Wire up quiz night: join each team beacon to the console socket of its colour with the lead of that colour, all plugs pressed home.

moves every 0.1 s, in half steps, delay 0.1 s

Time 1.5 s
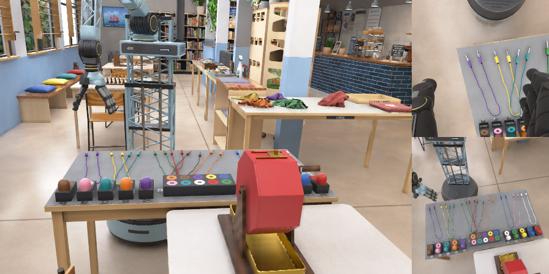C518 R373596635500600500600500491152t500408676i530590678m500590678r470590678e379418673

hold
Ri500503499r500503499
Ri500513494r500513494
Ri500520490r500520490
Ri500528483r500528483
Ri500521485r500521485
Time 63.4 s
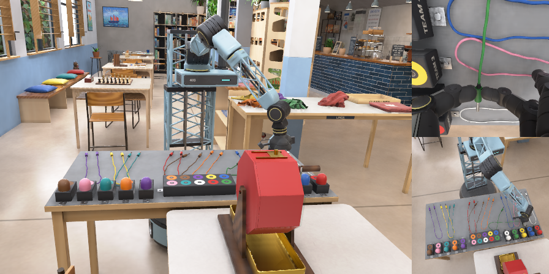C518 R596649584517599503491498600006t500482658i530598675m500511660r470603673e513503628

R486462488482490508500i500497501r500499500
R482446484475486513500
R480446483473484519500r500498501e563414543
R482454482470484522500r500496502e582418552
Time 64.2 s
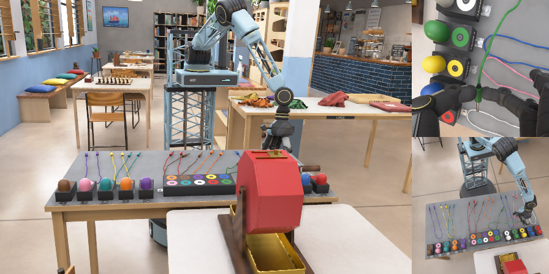C518 R589633578494595470469526591006t500482658i530595676m500511660r470598675e537477644

R488476490471488531500r500498500
R486476488473488532500
R486478488473490532500t500505497r500498501
R488480487475492529500
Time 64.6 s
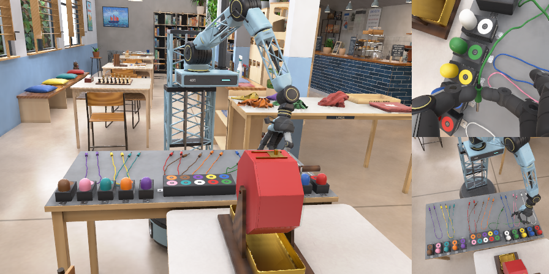C518 R586628575478585453456534583006t500482658i530595676m500511660r470596676e554474654

R489482488479492527500
R491484489483492523500
R489484491485494521500
R486480488483492525500
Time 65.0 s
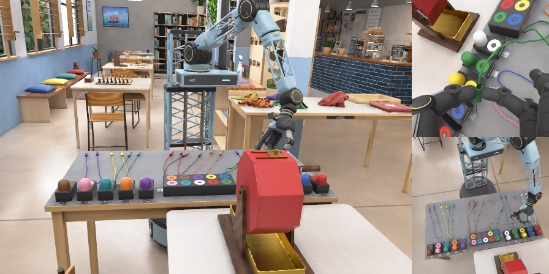C518 R584625573468575442445536576006t500482658i530595676m500511660r470595676e563476659

R485476487480490530500
R483474486481488531500
R482476484482490530500
R483478486485490524500
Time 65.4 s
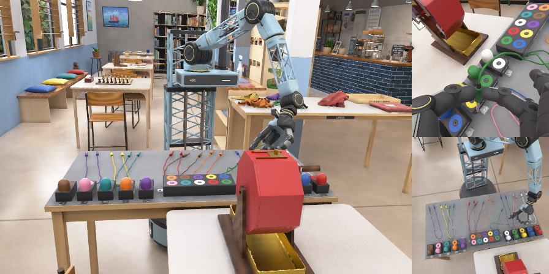C518 R581620570460561432434533568006t500482658i530595676m500511660r470595677e570478663

R488484490487492521500
R485478490487490521500
R482476484486488525500e531516522
R477472480484484528500
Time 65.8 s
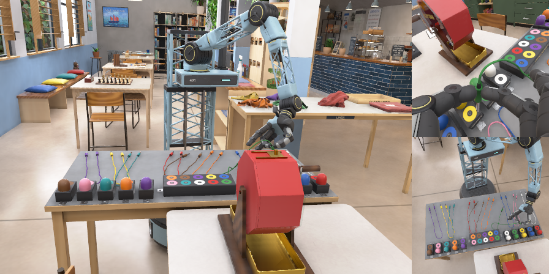C518 R577615567457549424425527560006t500482658i530595676m500511660r470595677e575481666

R480474483484482528500
R485478487486486525500
R488484490489490519500
R488494487489490519500
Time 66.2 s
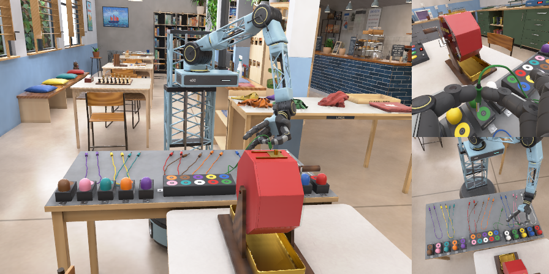C518 R574610564457533416415517550006t500482658i530595676m500511660r470595677e581484670

R485506484487486521500
R486534480488488524500
R493562478488492524500
R499582480489496519500
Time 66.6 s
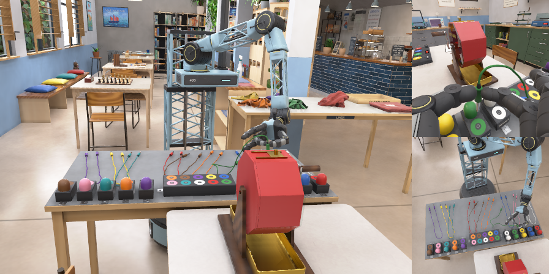C518 R571615559460519410409506541006t500482658i530595676m500511660r470595677e587497669

R500584484491498513500
R500572487494498510500
R501560490495498509500
R502538494
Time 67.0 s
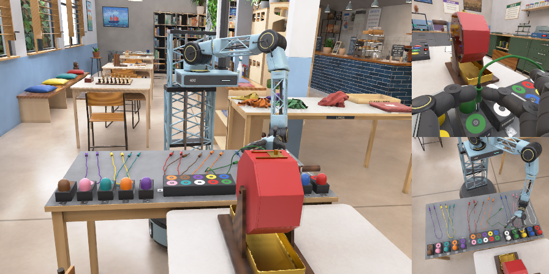C518 R571630556460511409408500540006t500482658i530595676m500511660r470595677e590517666

hold
hold
hold
hold
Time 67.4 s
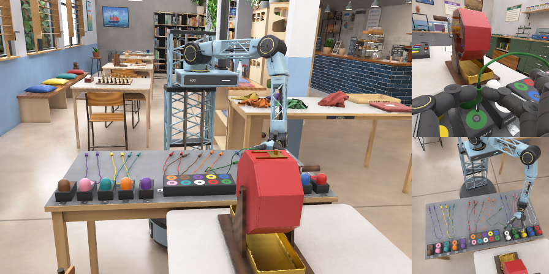C518 R571632556460510409408500540006t500482658i530595676m500511660r470595677e590520666

hold
hold
R498498499
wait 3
R502508504t500508496i500503499m500488494r500502498
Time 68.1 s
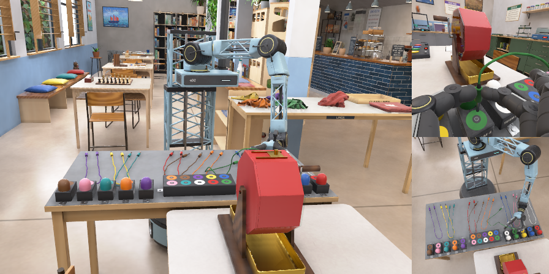C518 R571632556460510409408500540006t500482658i530595676m500511660r470595677e590519666

R503516508t500515491i500506497m500477485r500506497e509516508
R503522508t500523485m500467474
R505520504t500525483i500501499m500465470r500501499
R500522500t500526482i500497501m500464470r500497501
